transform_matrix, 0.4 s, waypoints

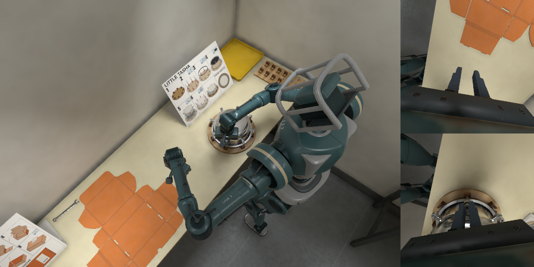R 340 144 104, 1 0 -100, 70 71 1, 10. L 339 441 165, 0 1 -100, 95 30 0, 26. Base. Camera -118 605 1381, 40 -27 -88, -65 -76 -6
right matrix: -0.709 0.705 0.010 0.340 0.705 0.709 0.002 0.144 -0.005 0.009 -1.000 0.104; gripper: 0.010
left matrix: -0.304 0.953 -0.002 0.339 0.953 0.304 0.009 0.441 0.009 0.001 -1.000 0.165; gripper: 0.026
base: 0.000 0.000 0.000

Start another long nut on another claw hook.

right matrix: 0.167 0.986 0.002 0.340 0.986 -0.167 -0.002 0.144 -0.001 0.003 -1.000 0.102; gripper: 0.000
left matrix: -0.304 0.953 -0.002 0.339 0.953 0.304 0.009 0.441 0.009 0.000 -1.000 0.165
